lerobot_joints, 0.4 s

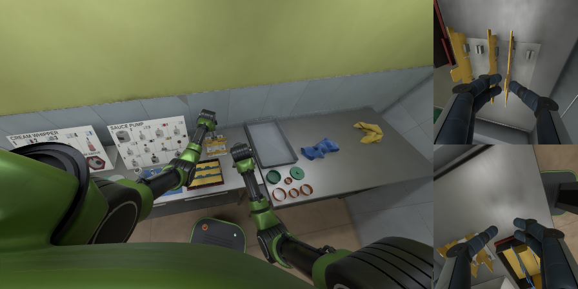R joints -31 3 106 -18 -74 -153, 492 -13 110, -1 0 -100, -100 -6 1, 26, tips 0 -22 145, 12 21 146, -12 21 146. L joints -4 28 65 -6 -63 -150, 672 163 64, -12 -22 -97, 92 35 -19, 11, tips 0 14 146, 12 -15 146, -12 -14 146. Torso joints 728. Base. Camera 103 16 880, 53 12 -84, 22 -98 0
{"right_j1.pos": -30.9, "right_j2.pos": 3.4, "right_j3.pos": 105.9, "right_j4.pos": -17.9, "right_j5.pos": -73.5, "right_j6.pos": -153.1, "right_grip.pos": 20, "right_thumb_x.pos": 0.0, "right_thumb_y.pos": -22.0, "right_thumb_z.pos": 145.3, "right_index_x.pos": 11.5, "right_index_y.pos": 21.2, "right_index_z.pos": 146.3, "right_middle_x.pos": -11.5, "right_middle_y.pos": 20.8, "right_middle_z.pos": 146.2, "left_j1.pos": -3.5, "left_j2.pos": 27.7, "left_j3.pos": 65.1, "left_j4.pos": -5.6, "left_j5.pos": -63.2, "left_j6.pos": -150.2, "left_grip.pos": 9, "left_thumb_x.pos": 0.0, "left_thumb_y.pos": 13.8, "left_thumb_z.pos": 145.5, "left_index_x.pos": 11.5, "left_index_y.pos": -15.1, "left_index_z.pos": 146.3, "left_middle_x.pos": -11.5, "left_middle_y.pos": -13.7, "left_middle_z.pos": 146.5, "t1.pos": 727.8, "forward.pos": 0.0, "left.pos": 0.0, "turn_left.pos": 0.0}

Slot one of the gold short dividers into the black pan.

{"right_j1.pos": -30.9, "right_j2.pos": 3.4, "right_j3.pos": 105.9, "right_j4.pos": -17.9, "right_j5.pos": -73.5, "right_j6.pos": -153.1, "right_grip.pos": 20, "right_thumb_x.pos": 0.0, "right_thumb_y.pos": -22.0, "right_thumb_z.pos": 145.3, "right_index_x.pos": 11.5, "right_index_y.pos": 21.3, "right_index_z.pos": 146.2, "right_middle_x.pos": -11.5, "right_middle_y.pos": 21.4, "right_middle_z.pos": 146.2, "left_j1.pos": -3.6, "left_j2.pos": 27.8, "left_j3.pos": 64.3, "left_j4.pos": -5.7, "left_j5.pos": -62.3, "left_j6.pos": -150.0, "left_grip.pos": 0, "left_thumb_x.pos": 0.0, "left_thumb_y.pos": 5.9, "left_thumb_z.pos": 145.5, "left_index_x.pos": 11.5, "left_index_y.pos": -8.9, "left_index_z.pos": 146.3, "left_middle_x.pos": -11.5, "left_middle_y.pos": -6.0, "left_middle_z.pos": 146.5, "t1.pos": 727.8, "forward.pos": 0.0, "left.pos": 0.1, "turn_left.pos": 0.0}
